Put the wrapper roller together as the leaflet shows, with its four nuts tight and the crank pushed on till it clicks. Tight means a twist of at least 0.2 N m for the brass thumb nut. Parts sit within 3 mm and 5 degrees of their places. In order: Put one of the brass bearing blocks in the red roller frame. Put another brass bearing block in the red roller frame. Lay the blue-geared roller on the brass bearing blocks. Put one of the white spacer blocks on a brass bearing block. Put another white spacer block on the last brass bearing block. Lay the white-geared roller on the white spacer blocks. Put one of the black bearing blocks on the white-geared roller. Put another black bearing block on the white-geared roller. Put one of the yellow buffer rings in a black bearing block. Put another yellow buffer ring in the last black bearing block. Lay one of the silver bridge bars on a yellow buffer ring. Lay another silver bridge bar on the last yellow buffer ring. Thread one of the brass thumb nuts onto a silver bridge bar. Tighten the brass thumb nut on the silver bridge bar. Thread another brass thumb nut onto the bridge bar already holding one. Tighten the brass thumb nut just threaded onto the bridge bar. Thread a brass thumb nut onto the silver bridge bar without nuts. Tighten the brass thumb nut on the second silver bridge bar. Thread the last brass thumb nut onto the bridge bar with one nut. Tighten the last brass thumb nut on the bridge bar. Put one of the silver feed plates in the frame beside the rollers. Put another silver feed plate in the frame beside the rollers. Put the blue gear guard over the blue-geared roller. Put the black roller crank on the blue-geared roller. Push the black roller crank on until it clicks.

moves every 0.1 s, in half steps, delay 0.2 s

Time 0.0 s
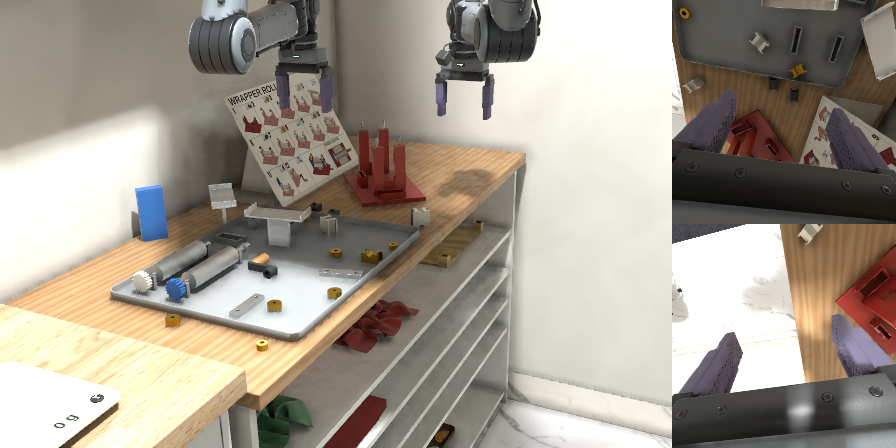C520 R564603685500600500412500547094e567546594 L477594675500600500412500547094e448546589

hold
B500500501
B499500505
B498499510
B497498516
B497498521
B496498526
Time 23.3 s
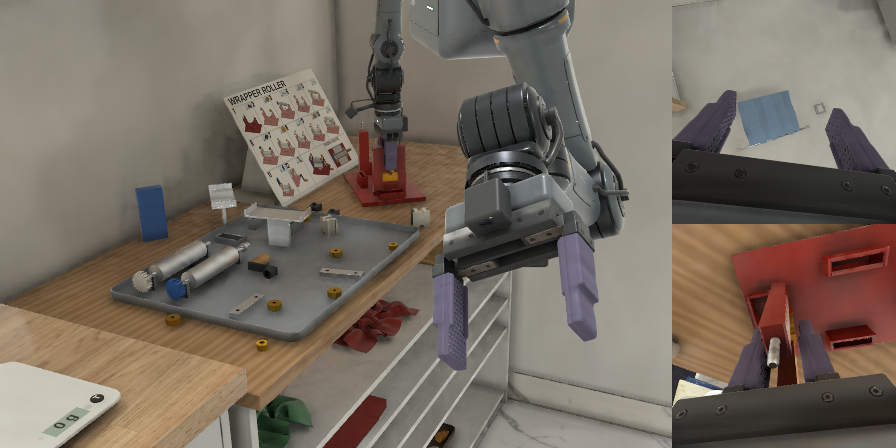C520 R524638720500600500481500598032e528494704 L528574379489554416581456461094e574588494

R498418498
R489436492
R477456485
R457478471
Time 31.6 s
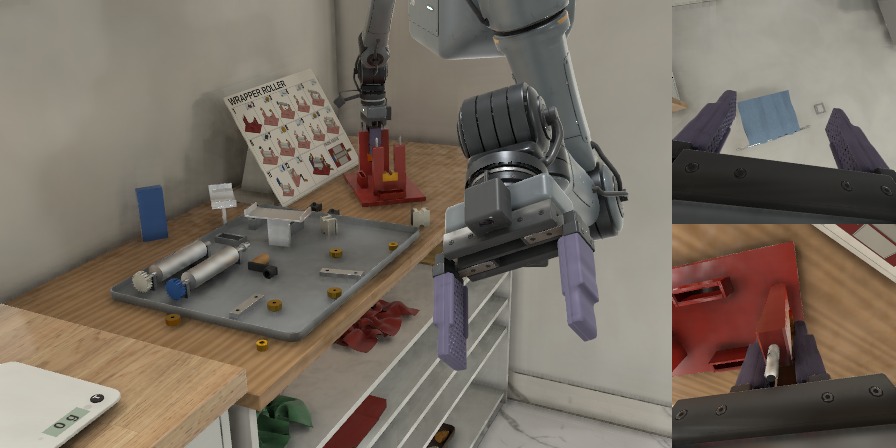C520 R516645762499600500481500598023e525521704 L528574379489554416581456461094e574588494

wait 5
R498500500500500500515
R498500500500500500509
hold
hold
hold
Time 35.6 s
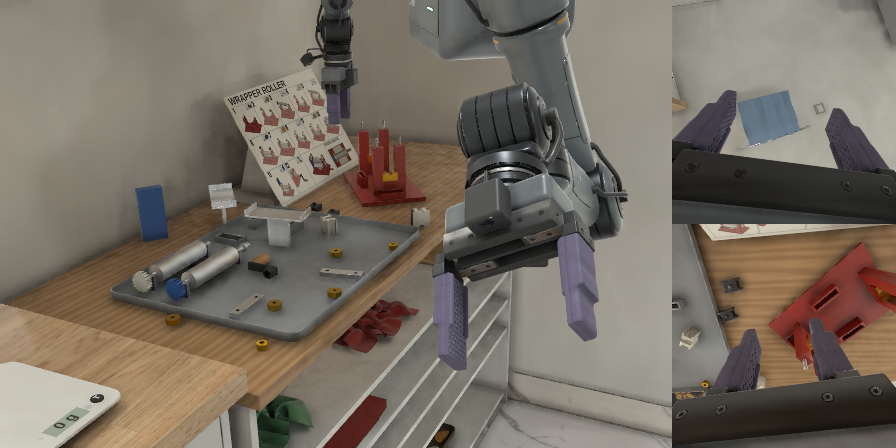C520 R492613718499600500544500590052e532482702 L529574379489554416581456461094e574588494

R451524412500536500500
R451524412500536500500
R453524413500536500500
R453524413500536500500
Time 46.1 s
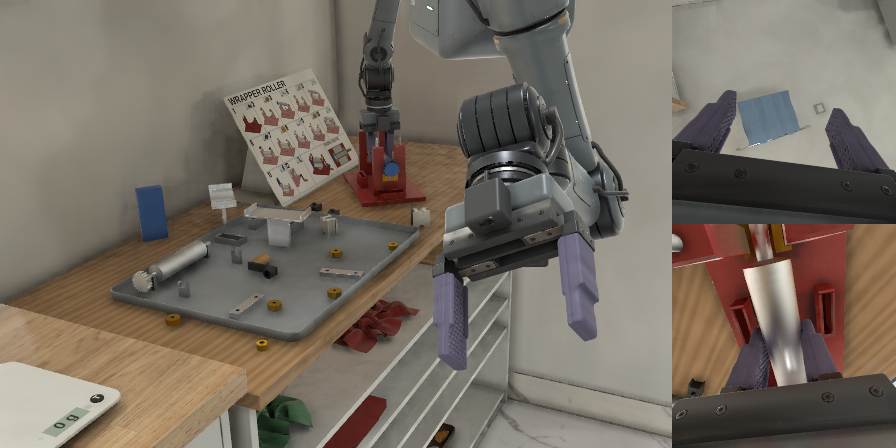C520 R520645741500600500598500519035e531508706 L529574379489554416581456461094e574588494

hold
hold
R500500502500500500515
R500500502500500500510
hold
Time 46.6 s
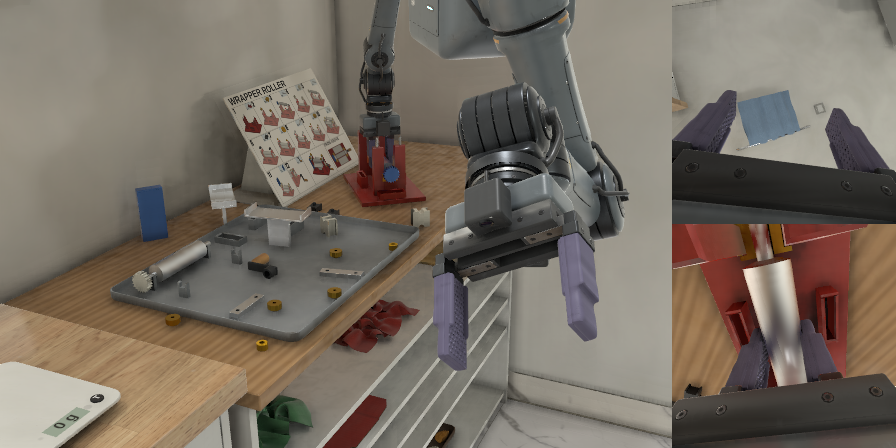C520 R520647741500600500598500519035e530509706 L529574379489554416581456461094e574588494

hold
hold
hold
hold
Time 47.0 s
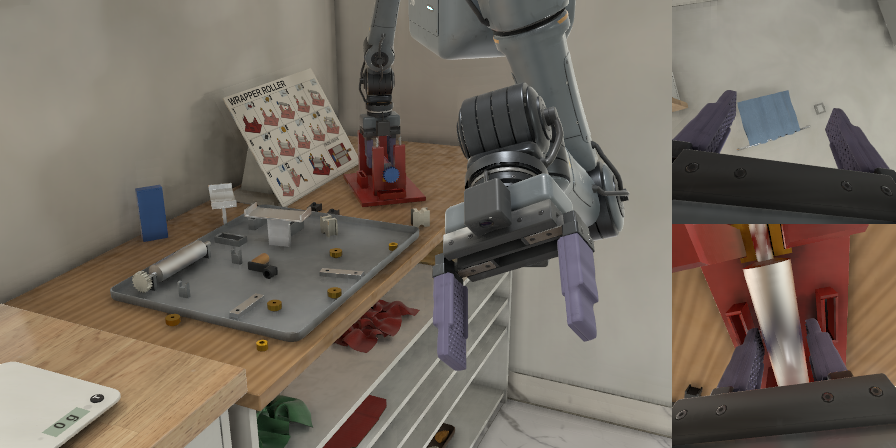C520 R520647741500600500598500519045e530509706 L528574379489554416581456461094e574588494

hold
R500488500
R500472498
R500452498e541460500
R497438493
R490432478498498500500
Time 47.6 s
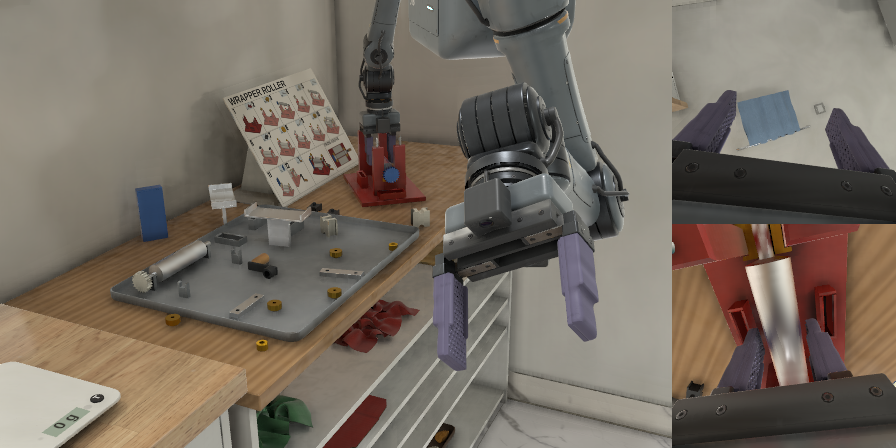C520 R520642741500600500598500519045e535504706 L528574379489554416581456461094e574588494

R484430460498496500500
R478428447500494500500
R476434438500492500494
R471454431498492500500
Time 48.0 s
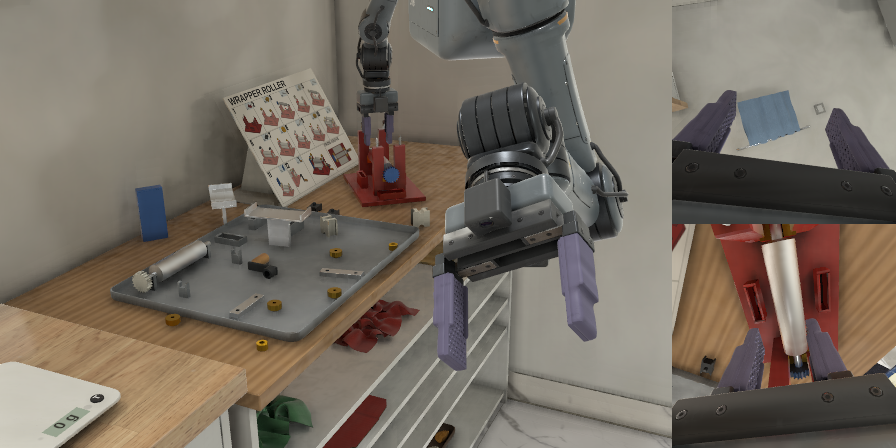C520 R517627735500600500598500521045e545491703 L528574379489554416581456461094e574588494

R467474422498492500500
R464490415498492500500
R465502413500492500500e500504502
R466518415500492500500e488522508
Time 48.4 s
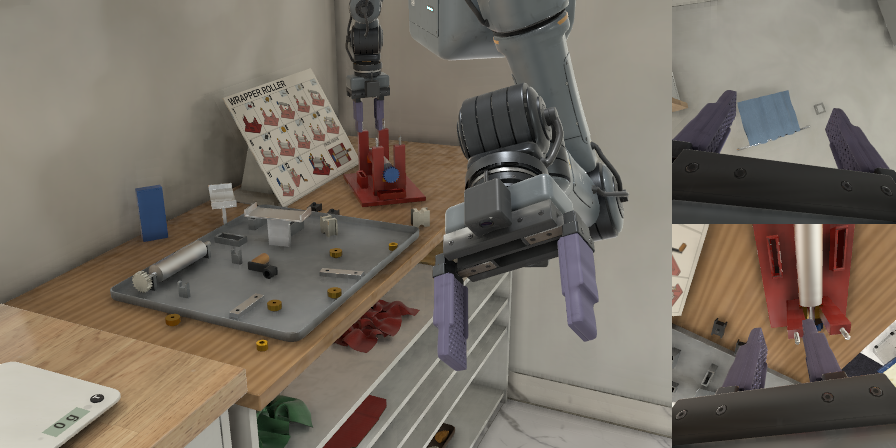C520 R510618719500600500596500527039e548485702 L528574379489554416581456461094e574588494

R467534420498492500500
R466544417498490500500
R464548415500490500500
R465548413500492500500
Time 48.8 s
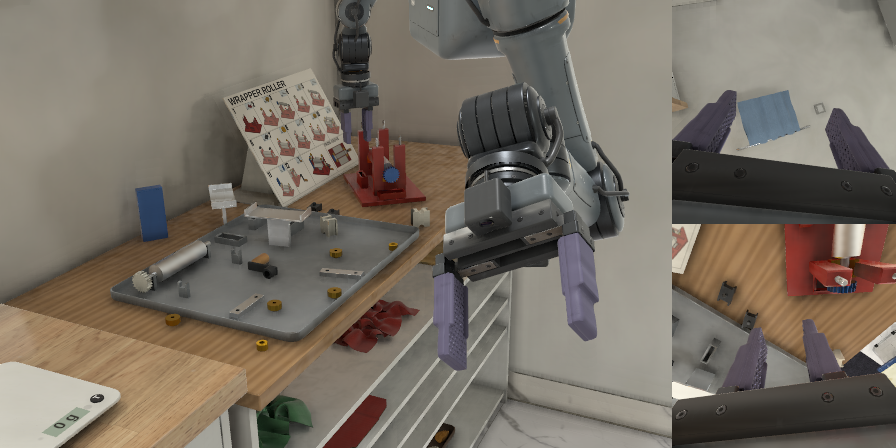C520 R502624698500600500594500534039e543492704 L528574379489554416581456461094e574588494

R465550413500492500500
R465550413500490500500
R465548413500490500500
R467544420500492500500
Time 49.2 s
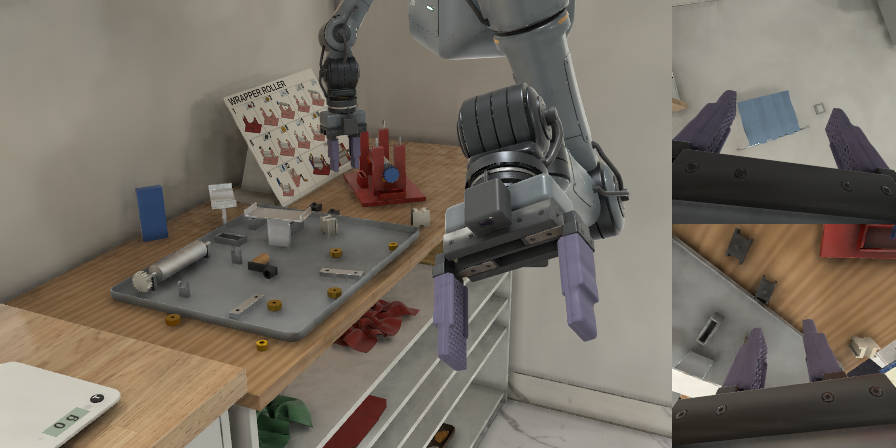C520 R495634681500600500592500540039e530505706 L529574379489554416581456461094e574588494

R471540431500492500500
R479528451
R488516469500496500500
R495508487
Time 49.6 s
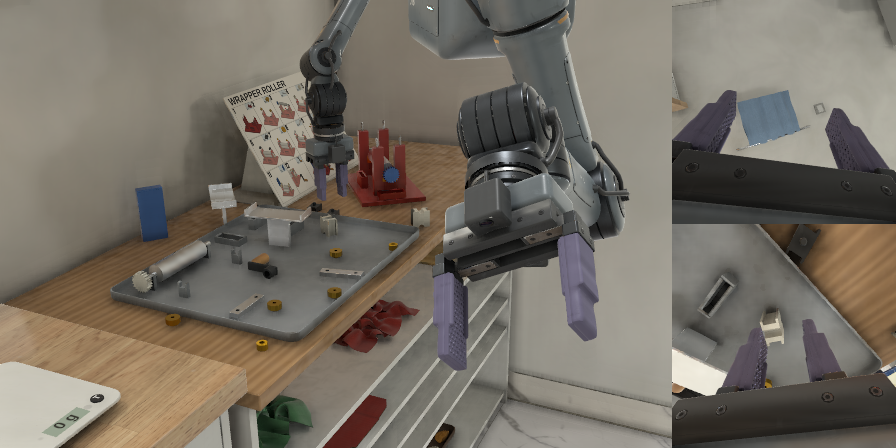C520 R488644663500600500589500546039e518518703 L528574379489554416581456461094e574588494

hold
hold
R500508500
R500520500
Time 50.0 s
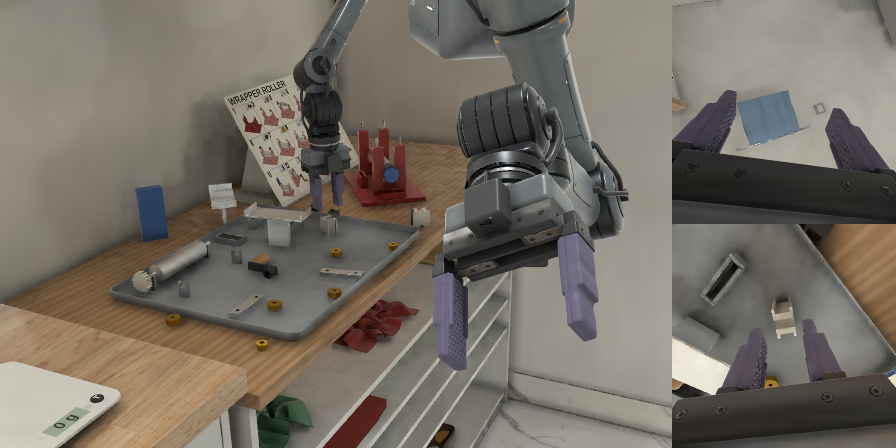C520 R487645662500600500588500547039e517519703 L528574379489554416581456461094e574588494

R500532500500502502500
R502538502
R502534502
R500524500
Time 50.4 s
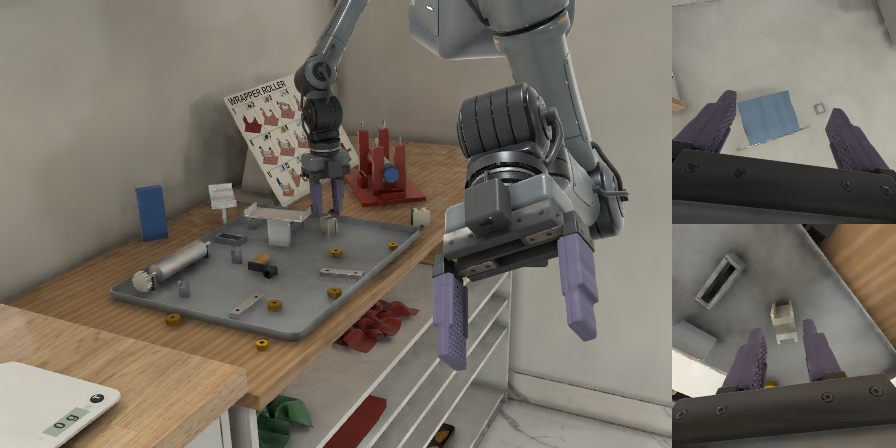C520 R487651662500600500589500546039e515523702 L529574379489554416581456461094e574588494

hold
R500502500
R500500500500500500461
hold
